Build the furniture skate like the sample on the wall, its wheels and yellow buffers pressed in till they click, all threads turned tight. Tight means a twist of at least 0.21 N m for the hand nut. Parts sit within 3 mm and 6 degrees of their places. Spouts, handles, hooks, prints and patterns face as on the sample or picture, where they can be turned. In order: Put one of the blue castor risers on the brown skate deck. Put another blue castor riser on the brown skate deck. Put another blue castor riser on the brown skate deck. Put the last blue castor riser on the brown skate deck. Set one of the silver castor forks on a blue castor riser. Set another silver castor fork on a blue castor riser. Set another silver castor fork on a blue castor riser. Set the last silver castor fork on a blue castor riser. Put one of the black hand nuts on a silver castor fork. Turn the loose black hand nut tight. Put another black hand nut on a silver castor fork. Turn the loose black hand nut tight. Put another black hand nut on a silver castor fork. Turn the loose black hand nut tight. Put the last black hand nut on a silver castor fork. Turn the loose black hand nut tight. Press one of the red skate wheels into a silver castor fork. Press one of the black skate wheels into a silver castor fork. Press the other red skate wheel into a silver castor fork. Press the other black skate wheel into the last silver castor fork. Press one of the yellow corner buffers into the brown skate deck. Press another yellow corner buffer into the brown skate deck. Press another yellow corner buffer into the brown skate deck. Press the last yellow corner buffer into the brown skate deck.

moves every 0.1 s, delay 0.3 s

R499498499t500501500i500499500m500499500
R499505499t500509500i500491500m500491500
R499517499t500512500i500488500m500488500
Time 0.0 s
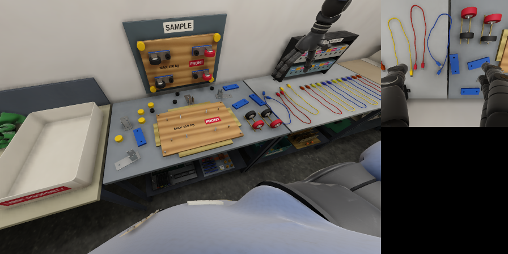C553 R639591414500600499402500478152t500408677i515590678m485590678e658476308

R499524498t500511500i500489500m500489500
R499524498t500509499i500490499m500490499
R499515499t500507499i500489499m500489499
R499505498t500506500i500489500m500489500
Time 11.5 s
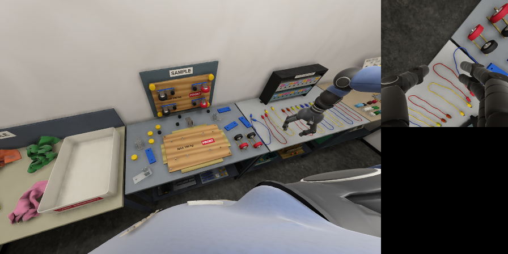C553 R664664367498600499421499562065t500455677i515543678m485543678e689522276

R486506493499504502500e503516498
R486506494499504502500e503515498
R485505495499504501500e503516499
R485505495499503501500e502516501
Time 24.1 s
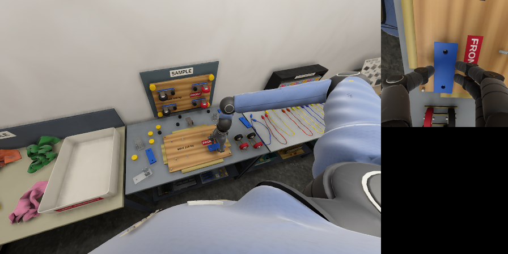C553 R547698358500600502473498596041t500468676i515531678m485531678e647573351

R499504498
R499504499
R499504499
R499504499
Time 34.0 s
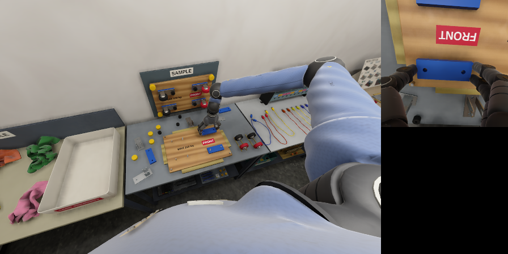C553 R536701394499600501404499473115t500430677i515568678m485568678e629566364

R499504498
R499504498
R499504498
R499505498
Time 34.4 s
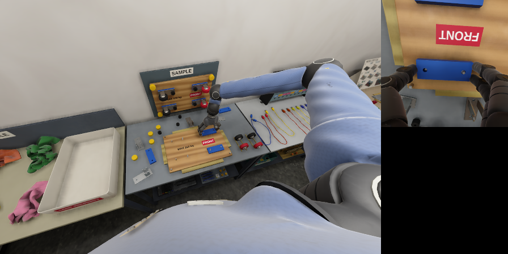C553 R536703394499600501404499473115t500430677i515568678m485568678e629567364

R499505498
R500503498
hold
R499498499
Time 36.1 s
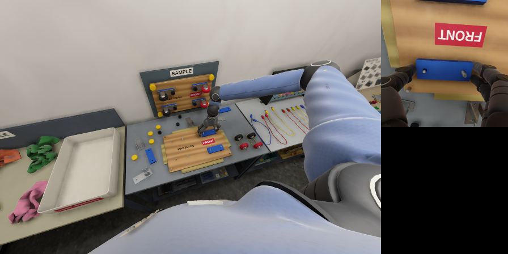C553 R536706394499600501404499473119t500428677i515570678m485570678e628570364

R521469522
R530475531500499499500e515483492
R535483537e511485494
R535489539
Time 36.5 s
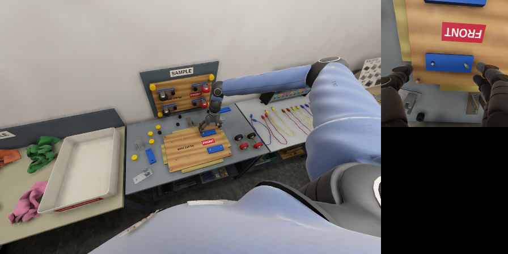C553 R540697397499600501404499473136t500420677i515578678m485578678e632566363

R536493539
R536494539
R535496540500499499500
R533497541e495498503
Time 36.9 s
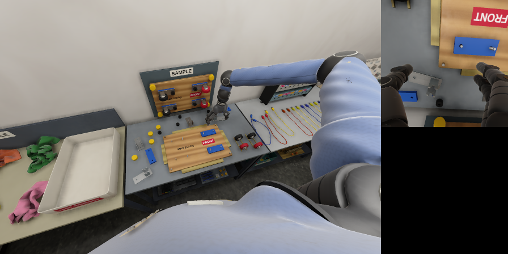C553 R555691414499600500404499472137t500419677i515578678m485579678e637559360

R530498543e489498508
R527500545
R521504547
R515507548
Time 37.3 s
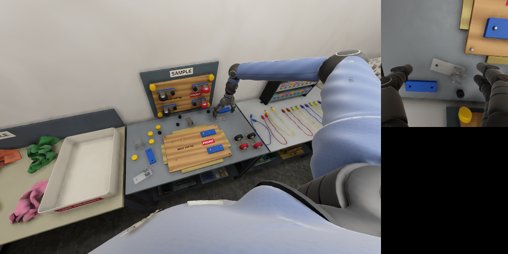C553 R570691432499600500404499471137t500419677i515578678m485579678e637559359

R509516545501499499500
R504524538
R500524523
R500520508e480516509
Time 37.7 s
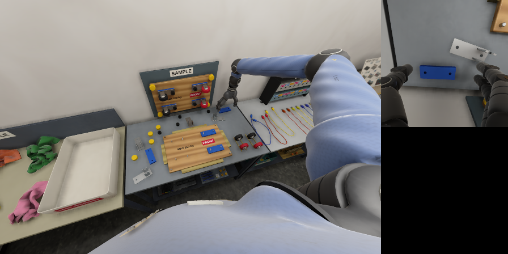C553 R579694453499600499404499471137t500419677i515578678m485579678e628560365

R500510501e489509505
R499502498
hold
hold
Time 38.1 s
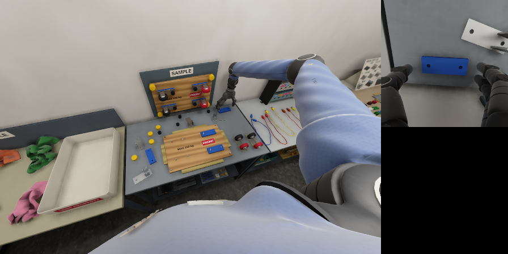C553 R581704462500600499405500470137t500419677i515578678m485579678e616567371

hold
hold
R498505500t500505500i500496500m500496500
R498512500
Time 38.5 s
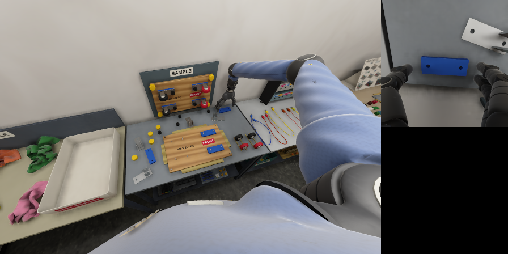C553 R580704462500600500405500470137t500419677i515578678m485579678e616567371

R498517499t500501500i500501500m500501500
R500515499t500504501i500498501m500498501
R500508498t500501500i500499500m500499500
Rt500503501i500495501m500495501
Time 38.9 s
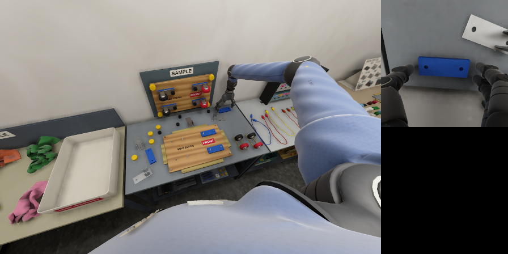C553 R580708463500600500405500470129t500424677i515575678m485575678e615569372

Rt500509501i500490501m500491501
Rt500516502i500486502m500486502
R500502499
Rt500513501i500488501m500489501
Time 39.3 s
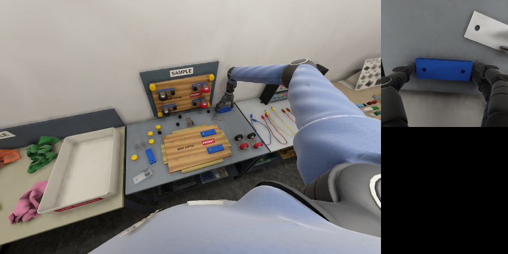C553 R580711463499600500405499470130t500424677i515576678m485576678e613572372

Rm500490501
Rt500511501i500489501m500489501
R500502498t500512501i500488501m500488501
R499494497t500513500i500487500m500487500
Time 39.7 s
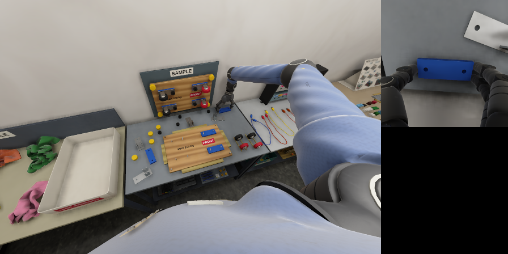C553 R580711463500600500405500470116t500431678i515570679m485570679e613572372

R499485495
R496473491
R494465485t500516501m500490501
R490460477e518478494
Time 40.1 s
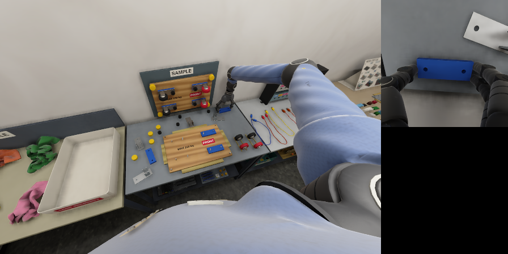C553 R580710462500600500405500470115t500431678i515568678m485568679e614571372

R488459470e521477491
R484460467e521479489
R481463464
R475468463
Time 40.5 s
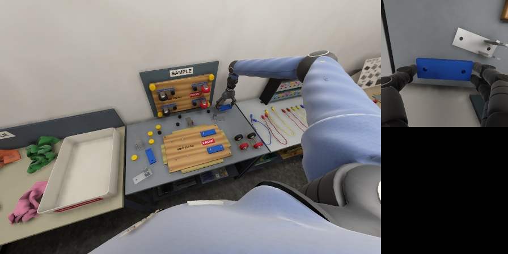C553 R577695455500600501405501470115t500430677i515568678m485568678e622563368

R470475462
R463484463
R459491464498501501500e494500504
R455497467e487502509
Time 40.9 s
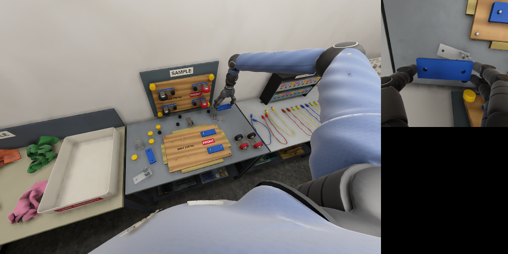C553 R568681440500600501405501470115t500431677i515568678m485568678e633554363

R454501469e483505511
R454506470e480509512
R453506472e480509511
R453509472e476512513
